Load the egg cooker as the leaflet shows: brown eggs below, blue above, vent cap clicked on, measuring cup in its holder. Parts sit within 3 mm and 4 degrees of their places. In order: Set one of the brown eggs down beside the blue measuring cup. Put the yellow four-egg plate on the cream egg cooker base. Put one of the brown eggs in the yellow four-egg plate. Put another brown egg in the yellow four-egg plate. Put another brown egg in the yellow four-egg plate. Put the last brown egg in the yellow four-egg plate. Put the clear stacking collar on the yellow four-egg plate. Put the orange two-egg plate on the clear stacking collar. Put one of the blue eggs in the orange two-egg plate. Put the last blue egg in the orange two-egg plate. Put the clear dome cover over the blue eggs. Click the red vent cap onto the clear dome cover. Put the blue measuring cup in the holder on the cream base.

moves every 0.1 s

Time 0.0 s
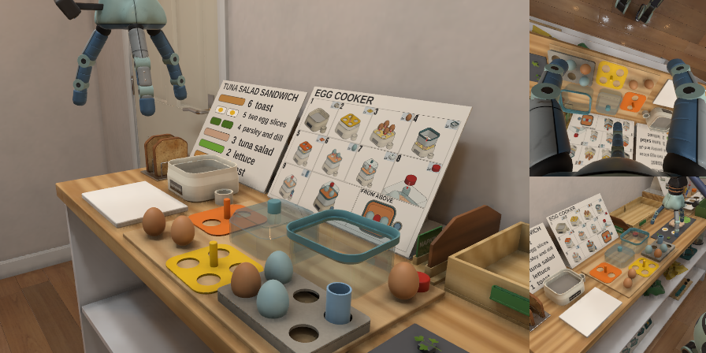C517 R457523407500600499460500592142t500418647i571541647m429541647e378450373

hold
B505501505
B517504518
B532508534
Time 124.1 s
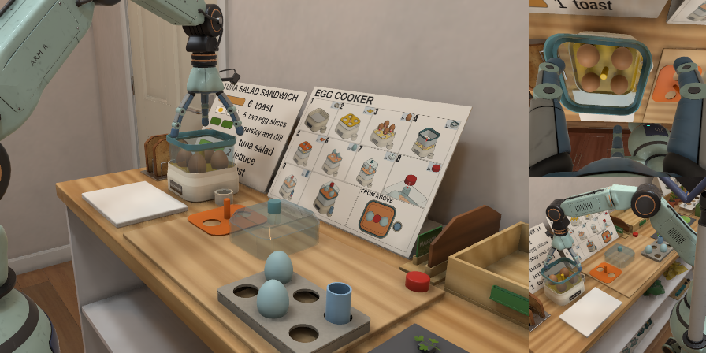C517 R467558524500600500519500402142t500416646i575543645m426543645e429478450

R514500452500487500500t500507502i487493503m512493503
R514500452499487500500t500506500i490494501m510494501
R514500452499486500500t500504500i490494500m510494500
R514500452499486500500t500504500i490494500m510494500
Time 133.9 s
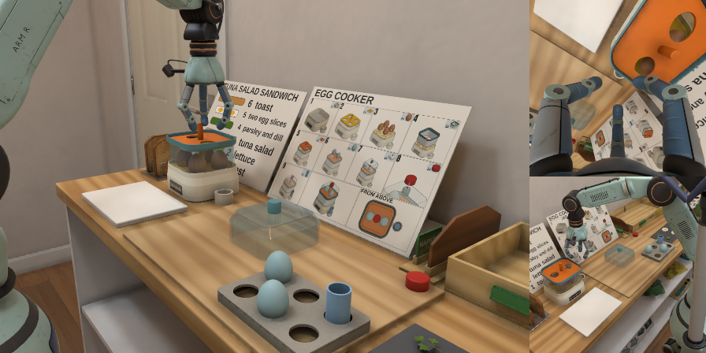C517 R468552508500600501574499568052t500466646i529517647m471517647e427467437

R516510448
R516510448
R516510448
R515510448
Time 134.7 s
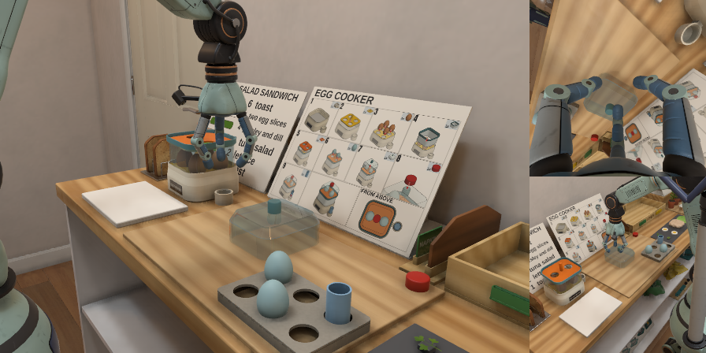C517 R482561462500600501574500568052t500466646i529517647m471517647e424456414

R515510448
R515510448
R516511448
R516511448
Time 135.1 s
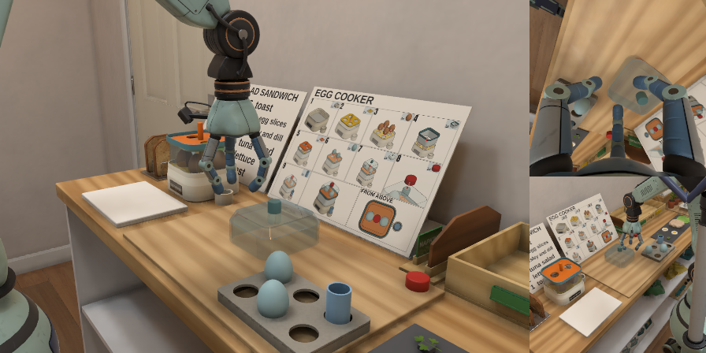C517 R488565439500600501574499567052t500466646i529517647m471517647e423455407

R516510448
R516510448
R515511448
R516511448
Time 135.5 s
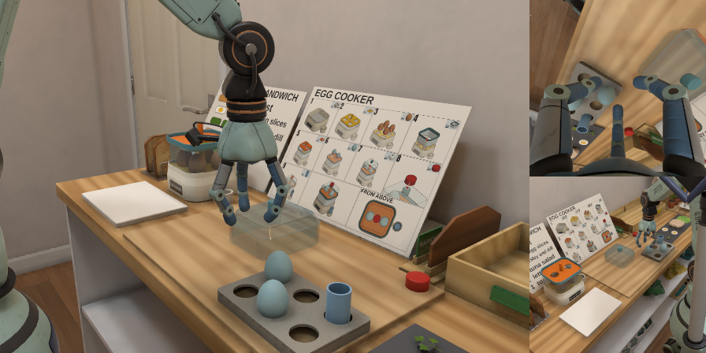C517 R495570416500600501574499567052t500466646i529517647m471517647e426455403

R516510448
R516510448498501500500
R515511449
R514511453
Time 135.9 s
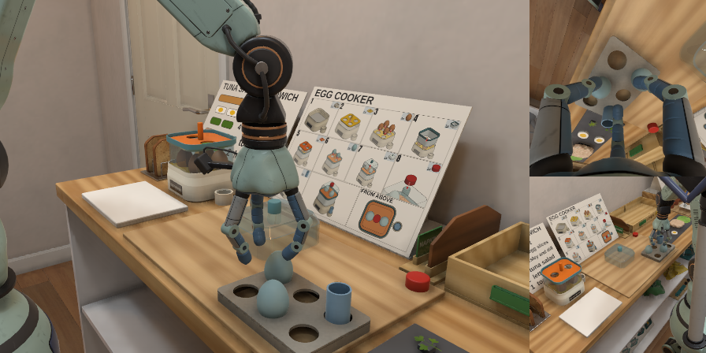C517 R501574394500600501575500567052t500466646i529517647m471517647e433457399

R511510466
R507509480
R504505492
R501502498
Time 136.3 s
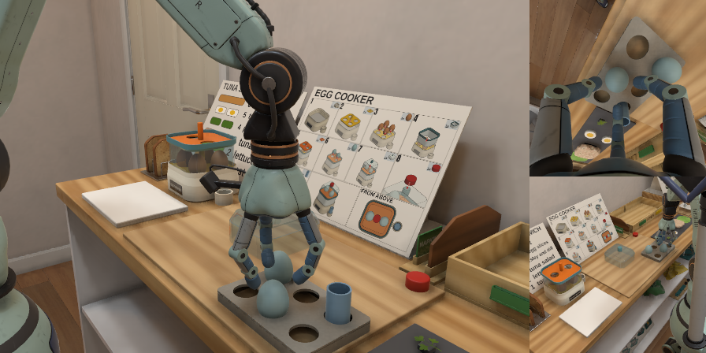C517 R504577386500600500575500567052t500466646i529517647m471517647e438459396

R500500500
hold
hold
R500504500
R499510499
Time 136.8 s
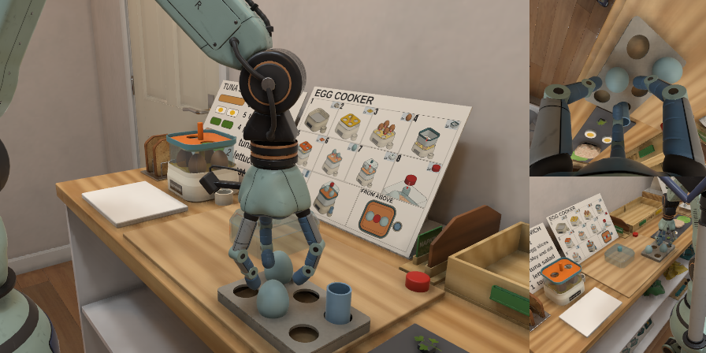C517 R504578386500600500575500566052t500466646i529517647m471517647e438459396

R499516499
R499520499
R499518500
R500513500
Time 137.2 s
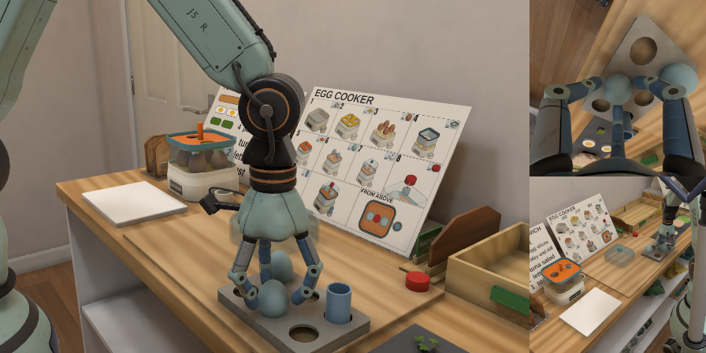C517 R503586386500600500575500566052t500466646i529517647m471517647e443462395

hold
hold
R500500500
Rt500504500i495497500m504497500
